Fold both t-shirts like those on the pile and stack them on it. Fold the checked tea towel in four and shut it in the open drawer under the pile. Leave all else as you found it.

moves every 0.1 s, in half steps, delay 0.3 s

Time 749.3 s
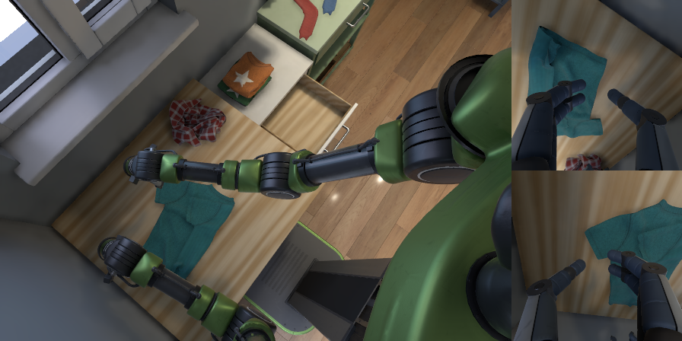C574 R420755313501600500593499463032t500475645i512524647m488524646e521685296 L410755254501600500404501529031t500525645i512476646m488476647e501702206

hold
hold
L504498500
R504498500
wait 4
R503508501e497506502 L503508501e498510501
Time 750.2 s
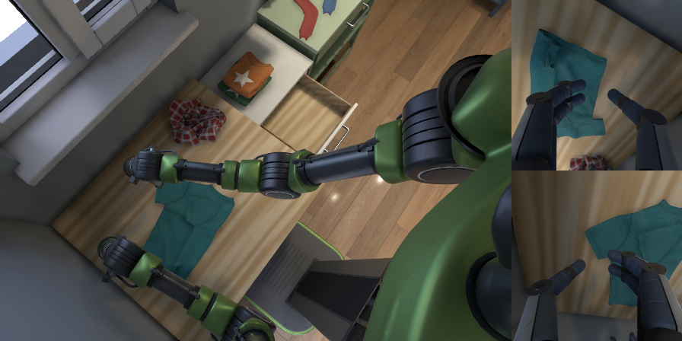C574 R420755313501600500593499464032t500475645i512524647m488524646e521685296 L410755255501600499405502531031t500525645i512476646m488476647e501702206

R503524501e497524502 L503524501e498526501
R503542501e497540502 L503544501e498542501
R503556501e496548500 L503556501e500550500
R503560501e494548501 L503560501e500552500
R503554501e496548500 L503554501e498550501
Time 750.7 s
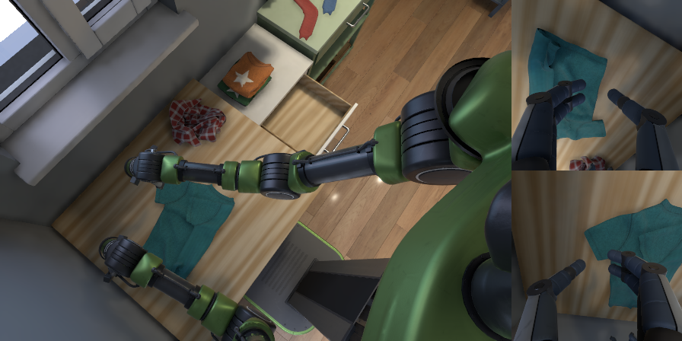C574 R420758313501600500593499464032t500475645i512524647m488524646e521687296 L410758255501600499405502531031t500525645i512476646m488476647e501703206

R503548501e497548502 L503548501e498550501
R503538501e498548501 L503538501e498550501
R503526501e498540501 L502524499e498540501
R502510499
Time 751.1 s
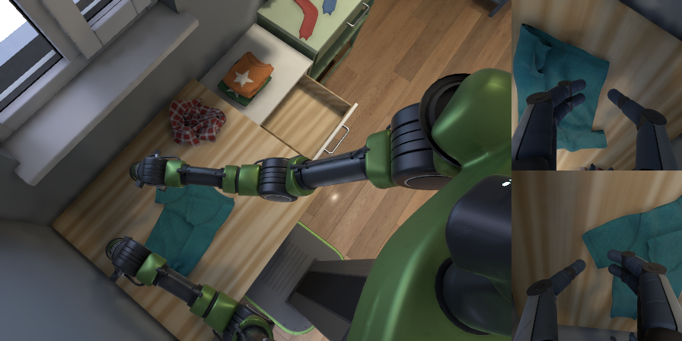C574 R420768313501600500593499464032t500475645i512524647m488524646e521695296 L410768255502600499405502531031t500525645i512476646m488476647e501712206

hold
hold
hold
hold
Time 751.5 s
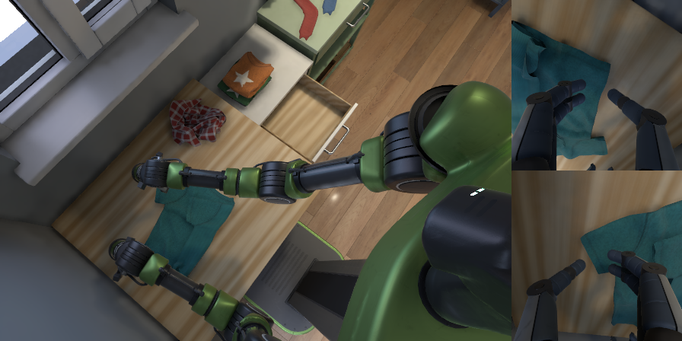C574 R420772313501600500593499464032t500475645i512524647m488524646e521703296 L410772255501600500405501531031t500525645i512476646m488476647e501719206

R503508501
R502516499
R502524499
R501528497
R502530496499500498500
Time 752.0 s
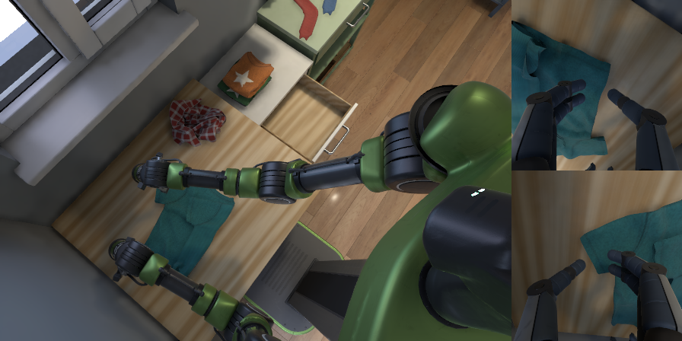C574 R420773313501600500593499464032t500475645i512524647m488524646e521703296 L410772255501600500405502531031t500525645i512476646m488476647e501719206

R501532497
R501528497
R501526497
R502514499
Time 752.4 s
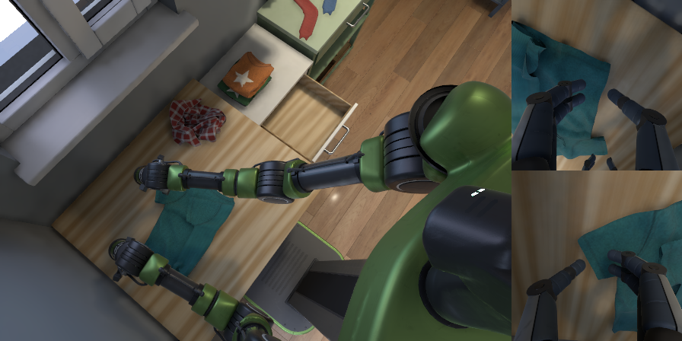C574 R420778313502600500593498464032t500475645i512524647m488524646e519702296 L410772255501600499405502531031t500525645i512476646m488476647e501719206

L503498501
R503500501
hold
hold
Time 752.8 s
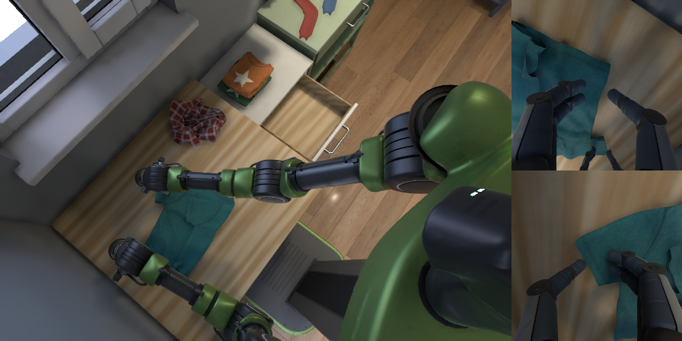C574 R420783312502600499593498464032t500475645i512524647m488524646e517700296 L410772255501600499405502531031t500525645i512476646m488476647e501719206

hold
R503500501
R504502500
R504504500
R504506500
R502506499
R502504499
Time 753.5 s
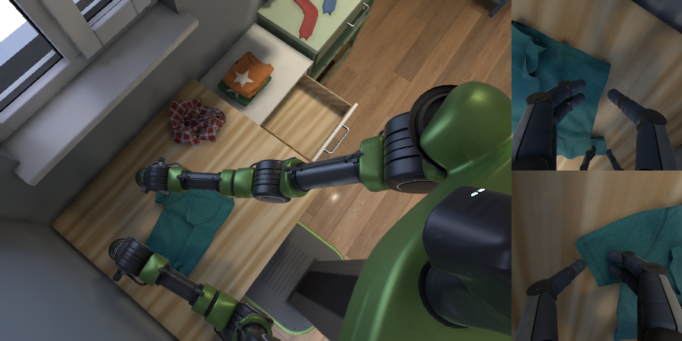C574 R420783312502600499593498464032t500475645i512524647m488524646e517700296 L410772255501600499405502531031t500525645i512476646m488476647e501719206

R502504499
R503506501
R503506501
R503506501
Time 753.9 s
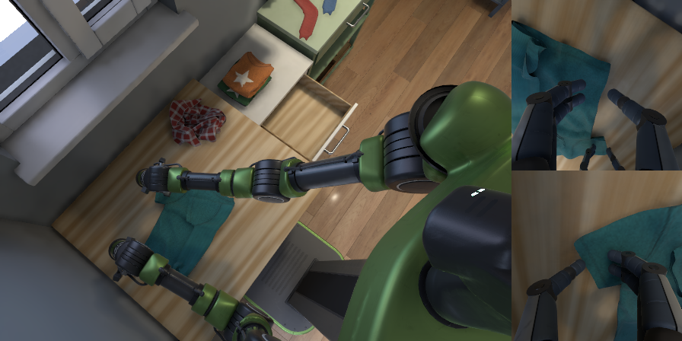C574 R420784312502600499593498464032t500475645i512524647m488524646e516699296 L410772255501600499405502531031t500525645i512476646m488476647e501719206

hold
hold
hold
Rt500502500i500498500m500497500
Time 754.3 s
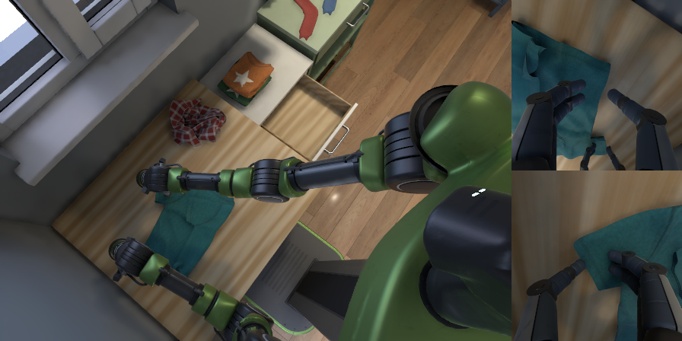C574 R420785312502600499593498464032t500475645i512524646m488524646e516699296 L410772255501600500405501531031t500525645i512476646m488476647e501719206

R504504500t500507498i500495499m500496499
R506504499t500514495i500489497m500490497
R509504499t500522491i500483495m500483495
R511502498t500522490i500482494m500482494
Rt500516493i500485495m500485495
R508500497t500510497i500489497m500489497
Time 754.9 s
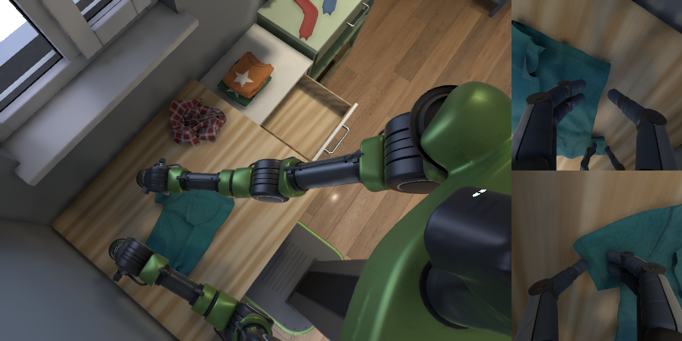C574 R420785312502600499593498464022t500481644i512520645m488521645e516699296 L410772255501600499405502531031t500525645i512476646m488476647e501719206

R508502497t500508498i500491498m500491498
R510502496t500509497i500490497m500490497
R510504496t500511495i500488495m500488495
R511504498t500512494i500487495
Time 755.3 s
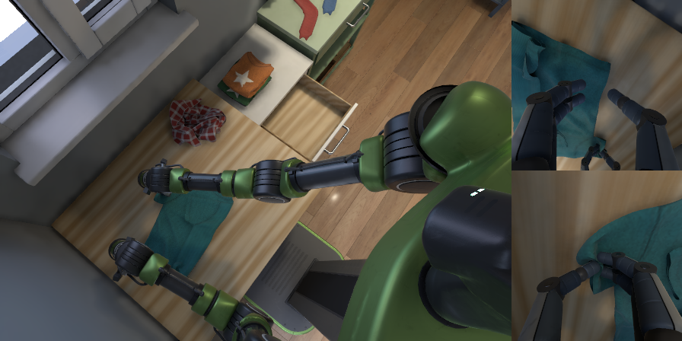C574 R421786312502600499593498464000t500496638i512509643m488509642e517700296 L410772255501600499405502531031t500525645i512476646m488476647e501719206

R511504498t500513494m500488495
R511504498
R511506498m500487495
R511506498i500486494
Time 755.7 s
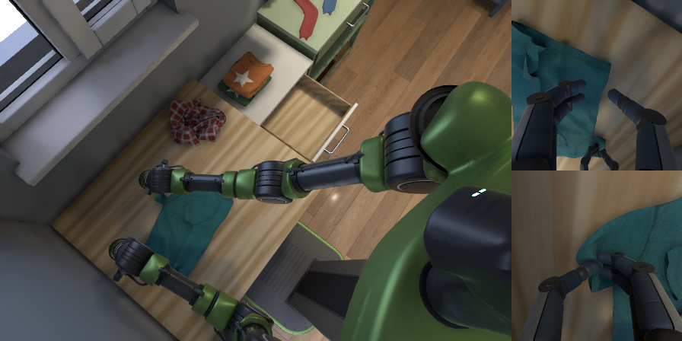C574 R422786311502600500593498464000t500496639i512508643m488508643e518701296 L410772255501600500405502531031t500525645i512476646m488476647e501719206

Rt500514493
Rm500487494
R508504497
hold
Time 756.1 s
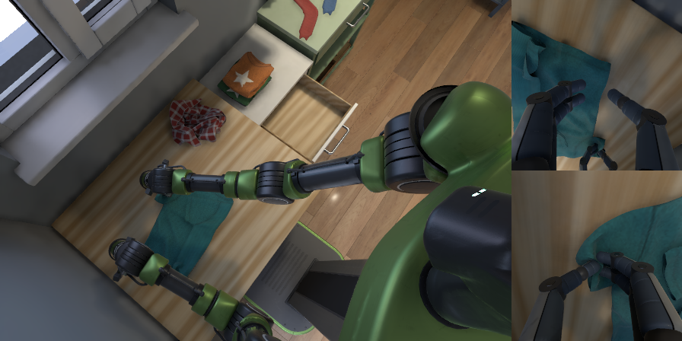C574 R422786311502600500593498464000t500496640i512508644m488508644e519702296 L410772255501600500405502531031t500525645i512476646m488476647e501719206

hold
hold
R506492499500502500500
R510482496
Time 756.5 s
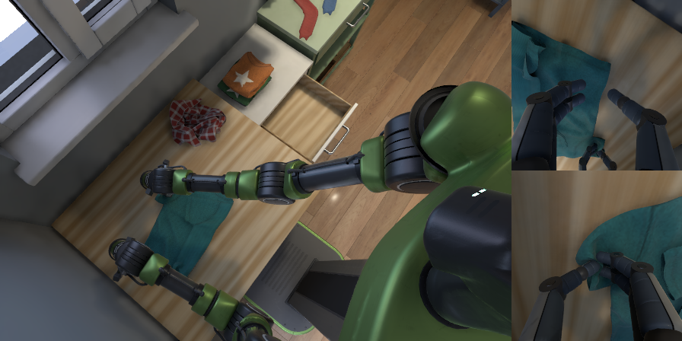C574 R423786311502600500593498464000t500495640i512508644m488508644e520702296 L410772255501600500405502531031t500525645i512476646m488476647e501719206

R511472495499504503500m500486494
R511466495
R513464494499504503500i500485493
R515462493501504502500t500515492
